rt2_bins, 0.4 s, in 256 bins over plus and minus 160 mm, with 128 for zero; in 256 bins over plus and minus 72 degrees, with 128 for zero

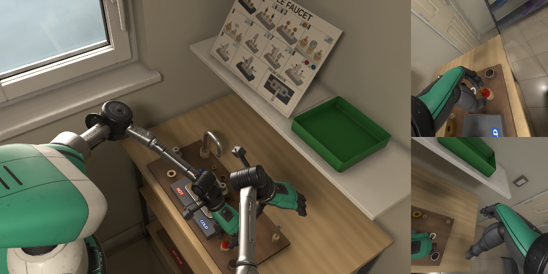R 570 27 327, 0 0 -100, 100 0 0, 96, tips 15 -12 123, 21 106 124, 4 106 125, -13 107 122, -28 104 102. L 478 118 65, 0 0 -100, -57 82 0, 28, tips 15 -25 124, 23 -69 125, 7 -69 125, -10 -40 66, -22 -39 59. Base. Camera 195 -479 1237, 22 65 -73, 95 -31 2

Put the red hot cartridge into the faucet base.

0 128 128 128 128 128 128 0 128 128 128 128 128 128 128 128 128 128 128 128 128 128 128 128 128 120 128 128 128 180 128 128 128 128 128 128 128 128 128 128 128 128 128 128 128 128 128 128
